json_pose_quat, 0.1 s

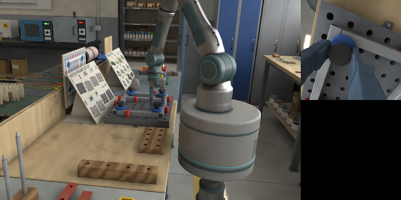R 382 -134 100, 0 1 -100, 92 39 0, 38. Base. Camera -217 1200 598, 40 -86 -31, -90 -43 2
{"arm": {"position": [0.382, -0.134, 0.100], "rotation": [0.005, -0.553, -0.833, -0.004], "gripper": 0.038}, "base": [0.000, 0.000, 0.000]}

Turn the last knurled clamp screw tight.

{"arm": {"position": [0.383, -0.145, 0.100], "rotation": [0.001, -0.761, -0.648, -0.003], "gripper": 0.027}}
